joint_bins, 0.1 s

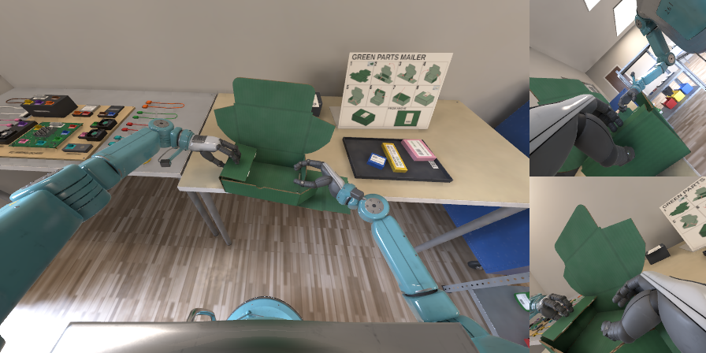R joints 10 21 -11 102 86 -33 13, 509 -105 881, 14 96 -22, 99 -12 10, 38, tips 17 23 124, 21 75 125, 6 76 125. L joints 70 28 -67 45 141 -78 -99, 560 117 880, -5 -59 -81, 8 80 -59, 39, tips 15 -20 125, 21 -74 125, 4 -74 125. Torso joints 270. Base. Head 0 52. Camera 157 1 1318, 62 0 -79, 0 -100 0

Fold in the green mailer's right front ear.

128 128 128 128 128 128 128 90 128 128 128 128 128 128 128 128 128 132 130 123 138 119 136 138 100 128 128 128 128 128 128 128 128 128 128 128 128 128 128 128
